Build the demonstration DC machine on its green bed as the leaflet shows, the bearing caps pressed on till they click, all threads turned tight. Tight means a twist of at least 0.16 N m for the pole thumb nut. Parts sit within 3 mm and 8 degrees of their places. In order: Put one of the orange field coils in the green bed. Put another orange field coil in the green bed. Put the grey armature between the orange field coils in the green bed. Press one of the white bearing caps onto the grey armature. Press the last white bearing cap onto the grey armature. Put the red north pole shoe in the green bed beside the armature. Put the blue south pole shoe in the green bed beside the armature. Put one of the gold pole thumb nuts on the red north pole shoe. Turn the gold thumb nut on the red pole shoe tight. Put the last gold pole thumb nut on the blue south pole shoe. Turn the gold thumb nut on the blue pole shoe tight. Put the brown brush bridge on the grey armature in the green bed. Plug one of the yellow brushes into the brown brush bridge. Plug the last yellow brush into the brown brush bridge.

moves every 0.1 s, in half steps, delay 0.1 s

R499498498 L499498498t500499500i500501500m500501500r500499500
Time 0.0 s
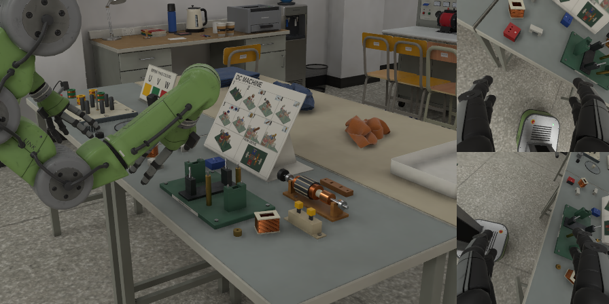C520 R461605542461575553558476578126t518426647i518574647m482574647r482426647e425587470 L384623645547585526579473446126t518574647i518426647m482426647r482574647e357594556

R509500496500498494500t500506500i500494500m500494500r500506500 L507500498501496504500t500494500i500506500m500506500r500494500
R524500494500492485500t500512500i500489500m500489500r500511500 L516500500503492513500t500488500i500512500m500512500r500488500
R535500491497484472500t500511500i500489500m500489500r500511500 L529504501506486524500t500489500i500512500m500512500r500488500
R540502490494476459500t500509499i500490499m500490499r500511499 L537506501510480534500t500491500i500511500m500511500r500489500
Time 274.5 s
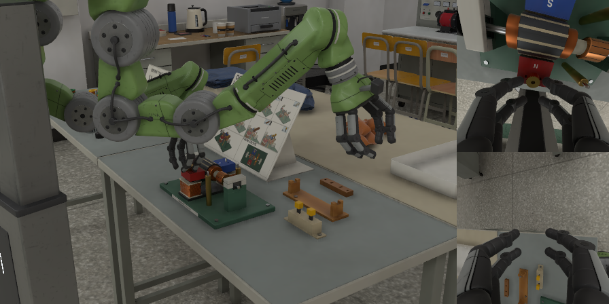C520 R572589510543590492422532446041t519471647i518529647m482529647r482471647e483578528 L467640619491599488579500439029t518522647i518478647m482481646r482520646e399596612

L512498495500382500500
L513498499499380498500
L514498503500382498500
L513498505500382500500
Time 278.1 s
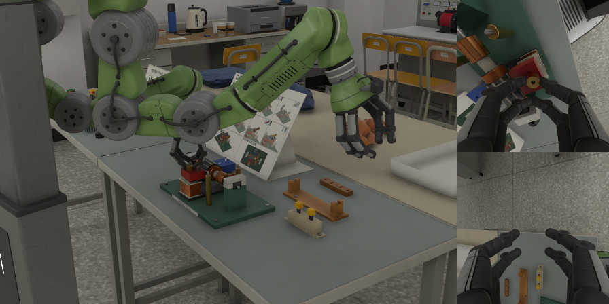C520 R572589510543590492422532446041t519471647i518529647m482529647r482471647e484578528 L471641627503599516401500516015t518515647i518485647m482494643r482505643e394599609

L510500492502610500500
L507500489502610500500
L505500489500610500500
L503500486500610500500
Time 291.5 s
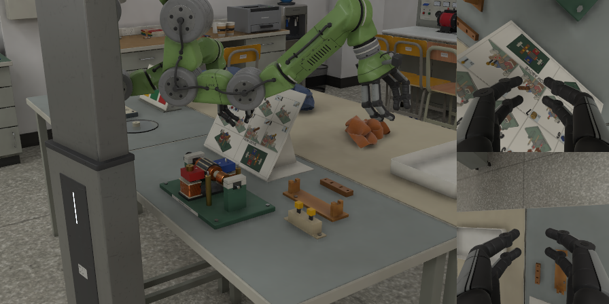C520 R600589576543590491422532446041t519471647i518529647m482529647r482471647e511578592 L510628694539592509414533539034t518525646i518475646m482476646r482524646e412592672

B508503500
hold
hold
hold
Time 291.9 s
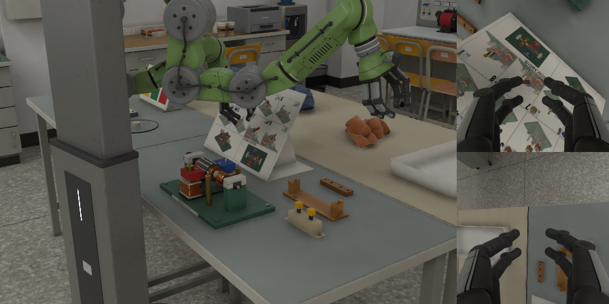C520 R600589577543590492422532446041t519471647i518529647m482529647r482471647e512578594 L510627695539591509414533539034t518525646i518475646m482476646r482524646e413592674

hold
hold
hold
hold
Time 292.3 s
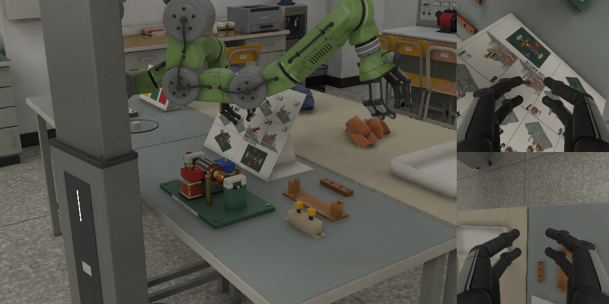C520 R601589577543590492422532446041t519471647i518529647m482529647r482471647e513578594 L511627695539592509414533539034t518525646i518475646m482476646r482524646e413592674

hold
hold
L492492516498496500500
R498498501 L485484535496490501500
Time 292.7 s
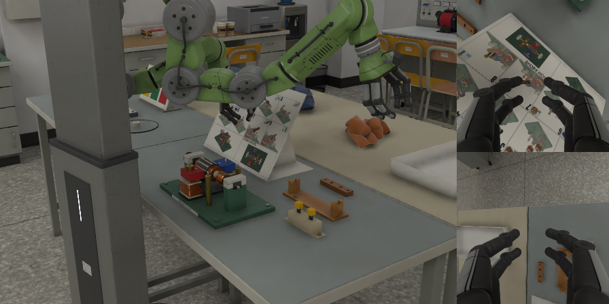C520 R600589576543590492422532446041t519471647i518529647m482529647r482471647e512578594 L510627696539592509414533538034t518525646i518475646m482476646r482524646e413592675

L476476552489474503500e511492507
L469472562482456506500e518492511
L467470566480444505500e519492513
L465474565480440505500e519494515
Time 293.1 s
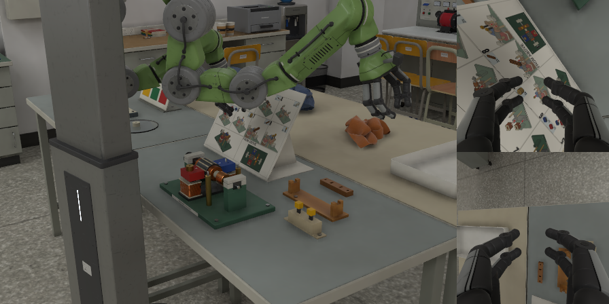C520 R601589577543590492422532446041t519471647i518529647m482529647r482471647e513578594 L504621709534594509406534507034t518525646i518475646m482476646r482525646e416590677

L463478565481436503500e515494514
L461482564483434502500e511494515
L460484566484434498500e505496512
L460488568487434495500e499498510
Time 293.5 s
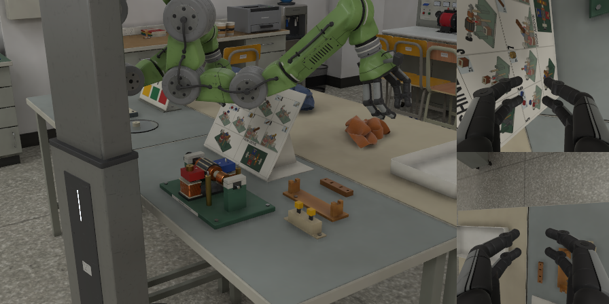C520 R601589577543590492422532446041t519471647i518529647m482529647r482471647e513578594 L496617723529595510415530457034t518525646i518475646m482476646r482525646e418589680

L460492568487434493500e497502512
L458498568486434492500e499502512
L460502568484434492500e500498515
L462506569482434491500e504496517
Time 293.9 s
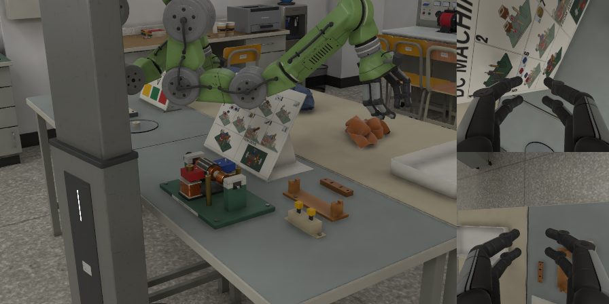C520 R600589577543590492422532446041t519471647i518529647m482529647r482471647e513578594 L488616736529595513443528422034t518525646i518475646m482476646r482525646e417589681

L464514569482434491500
L467520570482434491500
L472526569482436491500
L477532566479436493500
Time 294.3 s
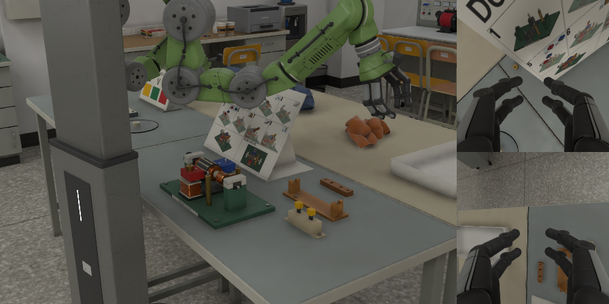C520 R601589577543590492422532446041t519471647i518529647m482529647r482471647e513578594 L480621753528595513496515401034t518525646i518475646m482476646r482525646e419588688

L486538562478436496500
L495544559477436502500
L507548551476440506500
L518552544473442510500
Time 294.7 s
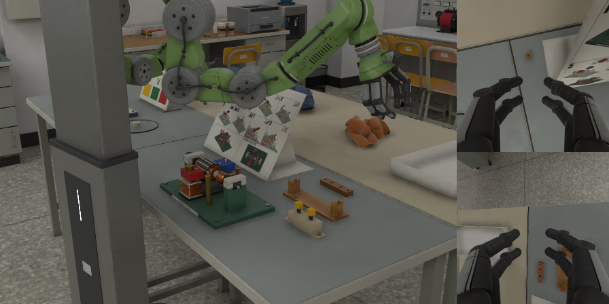C520 R600589577543590492422532446041t519471647i518529647m482529647r482471647e513578594 L479631766522597507543497410034t518525646i518475646m482476646r482525646e424585698

L526554536473442516500
L532552527476442521500
L541550519478442521500e564472564
L546550512479442524500
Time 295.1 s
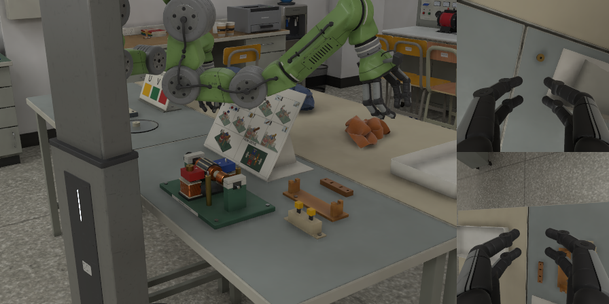C520 R600589577543590492422532446041t519471647i518529647m482529647r482471647e512578594 L484641772510599495575489434034t518525646i518475646m482476646r482525646e432580710

L552548505483448525500
L556546500488456522500
L545538495494472515500
L529528491498486508500
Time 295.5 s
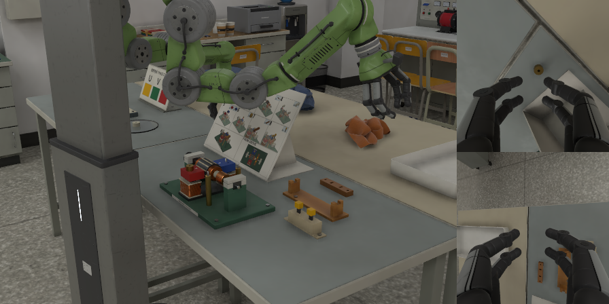C520 R601589577543590492422532446041t519471647i518529647m482529647r482471647e513578594 L496653774496599483595499469034t518525646i518475646m482476646r482525646e451570726

L515516491
hold
hold
hold
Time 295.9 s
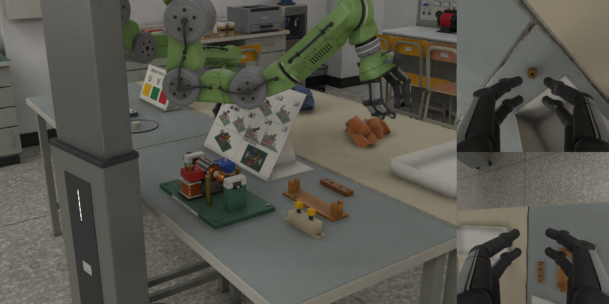C520 R600589577543590492422532446041t519471647i518529647m482529647r482471647e512578594 L498655773495598483596500471034t518525646i518475646m482476646r482525646e453570727

hold
hold
hold
L500500498
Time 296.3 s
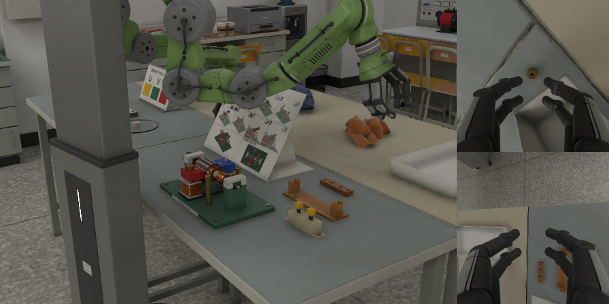C520 R601589577543590492422532446041t519471647i518529647m482529647r482471647e513578594 L498655773495598483596500471034t518525646i518475646m482476646r482525646e453570727

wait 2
L496498499
hold
L494504499
Re502498500 L493516496e498520500
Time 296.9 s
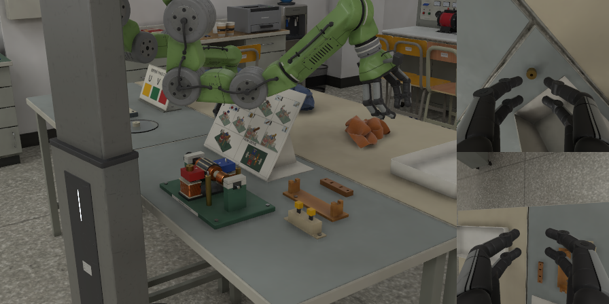C520 R601589577543590492422532446041t519471647i518529647m482529647r482471647e513578594 L498655773495599483596500470034t518525646i518475646m482476646r482525646e453570727

L493528494
L494536492
L495532495500500500500t500495500i500505500m500505500r500495500
L495528495t500489500i500511500m500510500r500489500
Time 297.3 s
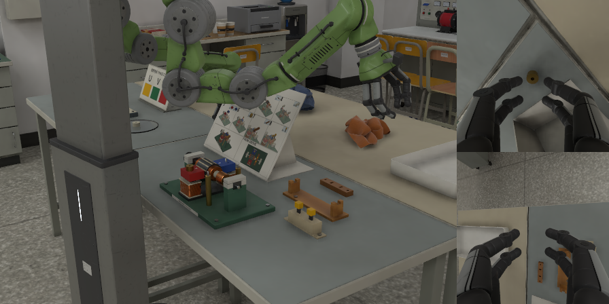C520 R600589577543590492422532446041t519471647i518529647m482529647r482471647e512578594 L497663772495598483596500470032t518524646i518476646m482476646r482524646e453575727

L497516495t500488500i500512500m500511500r500489500
L497506497t500499500i500503500m500502500r500498500
Lt500496497i500509496m500507497r500493497
Lt500491495i500516493m500513494r500487494
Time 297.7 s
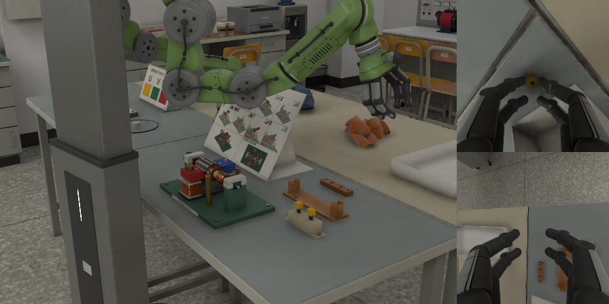C520 R600589577543590492422532446041t519471647i518529647m482529647r482471647e512578594 L497665771495598483596500470019t518517646i518483647m482485646r482515646e453576727

Lt500486495i500519492m500517493r500483493
Lt500487495i500517493m500512495r500488495
Lt500486495i500518493m500508497r500492497
Lt500487495
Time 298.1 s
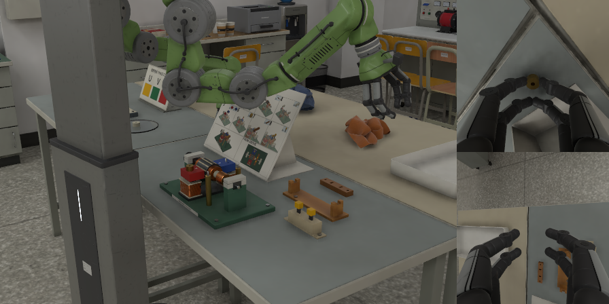C520 R601589577543590492422532446041t519471647i518529647m482529647r482471647e512578594 L497665771495598483596500471016t518515646i518484646m482494642r482506642e453576727

hold
Lt500492497i500513495m500502499r500498499
Lt500495498i500508497m500497501r500502501
L497496497
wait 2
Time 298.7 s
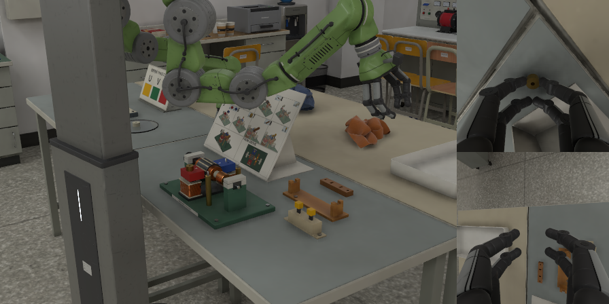C520 R601589577543590492422532446041t519471647i518529647m482529647r482471647e512578594 L497665771495598483596500471017t518516646i518483646m482491643r482507643e453576727

hold
L492480500
L484462500
L455454497502506499500
L428452492505514497500t500493498i500511497m500502500r500499500
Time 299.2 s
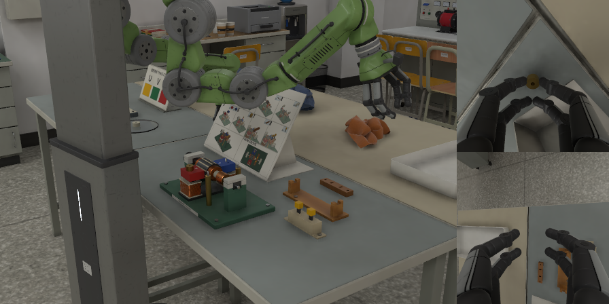C520 R601589577543590492422532446041t519471647i518529647m482529647r482471647e512578594 L495660771495599484595500470017t518516646i518483646m482491643r482508643e448576723

L413454478506524493500t500491498i500513496m500504499r500497499
L412456463508530492500t500489496i500516494m500507497r500494497
L422460441510534492500t500488495i500517493m500508496r500492496
L440464419510538492500t500487494i500519492m500509496r500491496
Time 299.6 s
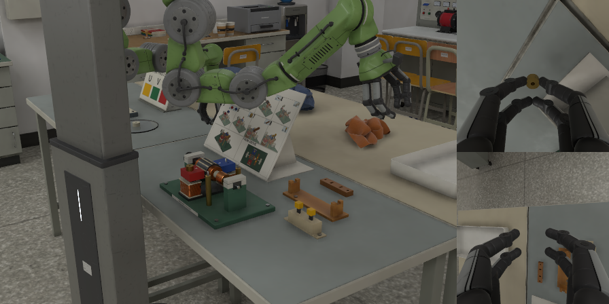C520 R600589577543590492422532446041t519471647i518529647m482529647r482471647e512578594 L478650765499600491588497453016t518516646i518484646m482494643r482506643e431581705

L461470403508540492500
L477476395508538492500i500520492
L493482391506538493500
L504486389503538495500
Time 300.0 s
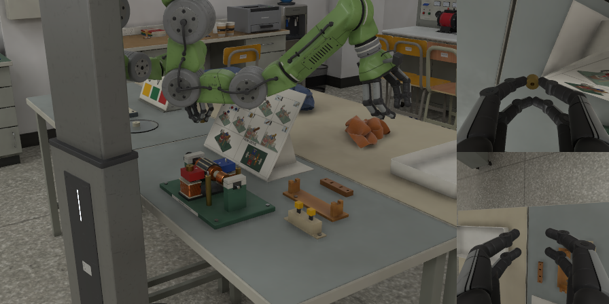C520 R600589577543590492422532446041t519471647i518529647m482529647r482471647e513578594 L471643744504600500571497430015t518515646i518484646m482494643r482506643e417583684

L511488391501538496500
L516488390500540498500
L518490391500540500500
L520490391500538500500
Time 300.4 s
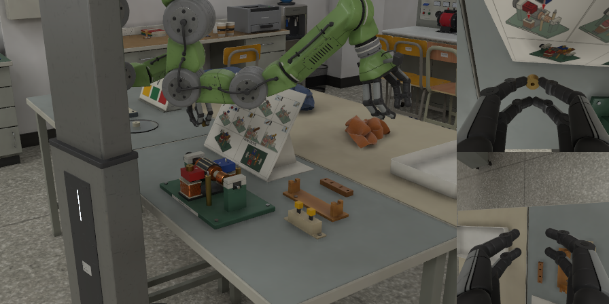C520 R601589577543590492422532446041t519471647i518529647m482529647r482471647e513578594 L475640721506600501547498412015t518515646i518484646m482494643r482506643e408586674

L522490392500538500500
L522490390500538502500
L522490390499540504500
L524492392500540506500
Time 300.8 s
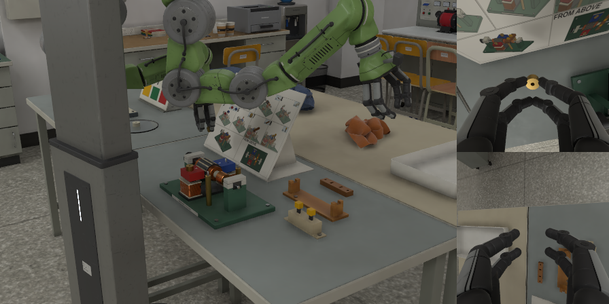C520 R601589577543590492422532446041t519471647i518529647m482529647r482471647e513578594 L480638697505600501521500402015t518515646i518484646m482494643r482506643e404586672

L524490392499538510500
L524490391500538515500
L524490391500538515500
L522490390500538516500
